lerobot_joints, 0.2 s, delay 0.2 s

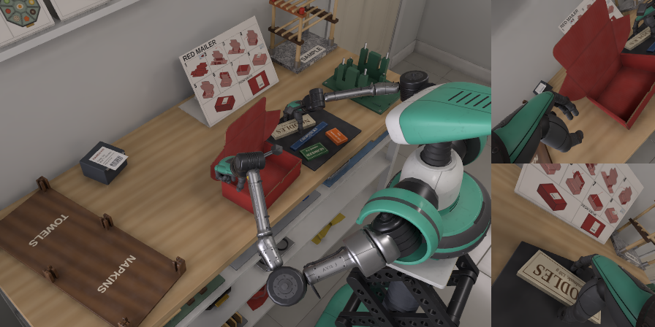R joints 76 55 -85 88 43 -64 74, 603 -325 24, 1 0 -100, 89 -46 1, 75, tips 15 2 124, 24 91 125, 6 93 125, -10 41 66, -22 39 60. L joints 57 50 -35 110 61 -84 18, 529 193 201, 1 -1 -100, -92 40 -1, 28, tips 15 -25 124, 24 -68 125, 7 -68 125, -10 -40 66, -21 -39 60. Torso joints 270. Base. Camera -58 1030 1330, 38 -59 -71, -84 -55 0
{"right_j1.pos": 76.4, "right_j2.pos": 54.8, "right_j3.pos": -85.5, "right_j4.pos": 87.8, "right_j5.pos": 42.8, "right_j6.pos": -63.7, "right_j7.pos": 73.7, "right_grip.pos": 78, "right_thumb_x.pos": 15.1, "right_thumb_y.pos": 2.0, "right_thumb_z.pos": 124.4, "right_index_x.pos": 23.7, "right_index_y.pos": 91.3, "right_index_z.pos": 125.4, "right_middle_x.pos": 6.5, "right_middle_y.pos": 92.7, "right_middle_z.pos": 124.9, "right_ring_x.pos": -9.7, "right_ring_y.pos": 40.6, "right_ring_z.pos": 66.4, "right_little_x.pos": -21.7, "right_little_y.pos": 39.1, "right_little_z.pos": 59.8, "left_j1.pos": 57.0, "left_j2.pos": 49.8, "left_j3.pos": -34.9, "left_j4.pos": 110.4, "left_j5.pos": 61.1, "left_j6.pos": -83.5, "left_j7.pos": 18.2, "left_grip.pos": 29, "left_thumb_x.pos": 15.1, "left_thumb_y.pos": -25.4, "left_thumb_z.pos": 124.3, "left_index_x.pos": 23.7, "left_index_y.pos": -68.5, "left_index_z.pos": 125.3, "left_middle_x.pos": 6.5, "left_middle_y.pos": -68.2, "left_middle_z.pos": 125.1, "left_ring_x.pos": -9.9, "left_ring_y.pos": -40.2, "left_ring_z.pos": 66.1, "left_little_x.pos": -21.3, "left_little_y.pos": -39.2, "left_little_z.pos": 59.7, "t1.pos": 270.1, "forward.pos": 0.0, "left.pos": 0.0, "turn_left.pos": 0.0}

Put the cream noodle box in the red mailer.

{"right_j1.pos": 76.2, "right_j2.pos": 54.7, "right_j3.pos": -85.6, "right_j4.pos": 87.6, "right_j5.pos": 42.8, "right_j6.pos": -63.5, "right_j7.pos": 73.6, "right_grip.pos": 56, "right_thumb_x.pos": 15.0, "right_thumb_y.pos": 8.5, "right_thumb_z.pos": 124.3, "right_index_x.pos": 23.7, "right_index_y.pos": 83.0, "right_index_z.pos": 125.4, "right_middle_x.pos": 6.5, "right_middle_y.pos": 86.0, "right_middle_z.pos": 124.8, "right_ring_x.pos": -9.7, "right_ring_y.pos": 40.1, "right_ring_z.pos": 66.1, "right_little_x.pos": -21.0, "right_little_y.pos": 39.0, "right_little_z.pos": 59.6, "left_j1.pos": 57.1, "left_j2.pos": 49.7, "left_j3.pos": -35.0, "left_j4.pos": 110.3, "left_j5.pos": 61.1, "left_j6.pos": -83.6, "left_j7.pos": 18.2, "left_grip.pos": 29, "left_thumb_x.pos": 15.0, "left_thumb_y.pos": -25.2, "left_thumb_z.pos": 124.3, "left_index_x.pos": 23.7, "left_index_y.pos": -68.8, "left_index_z.pos": 125.3, "left_middle_x.pos": 6.8, "left_middle_y.pos": -68.3, "left_middle_z.pos": 125.4, "left_ring_x.pos": -10.0, "left_ring_y.pos": -40.5, "left_ring_z.pos": 66.3, "left_little_x.pos": -20.6, "left_little_y.pos": -38.8, "left_little_z.pos": 59.8, "t1.pos": 269.9, "forward.pos": -0.1, "left.pos": 0.0, "turn_left.pos": 0.0}
